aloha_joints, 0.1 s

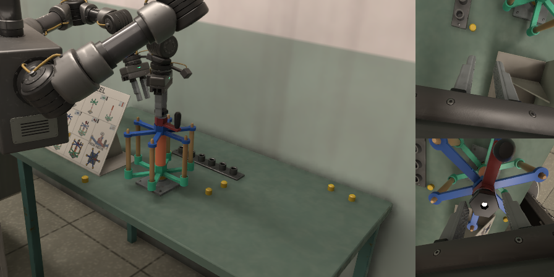R joints 126 19 -112 119 -65 25 51, 444 -130 273, 0 0 -100, -68 -74 0, 52. L joints 105 36 -98 115 -62 8 -80, 511 131 227, 13 -39 -91, -95 -30 0, 29. Torso joints 715. Base. Camera -204 -1303 766, 53 75 -40, 83 -56 6
[1.825, 0.631, -1.706, 2.003, -1.080, 0.131, -1.402, 0.26, 2.199, 0.325, -1.958, 2.071, -1.135, 0.438, 0.898, 0.47, 0.715, 0.000, 0.000, 0.000]

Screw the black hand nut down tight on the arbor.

[1.824, 0.631, -1.707, 2.003, -1.080, 0.130, -1.402, 0.26, 2.221, 0.316, -1.995, 2.074, -1.094, 0.441, 0.389, 0.47, 0.716, 0.000, 0.000, 0.000]
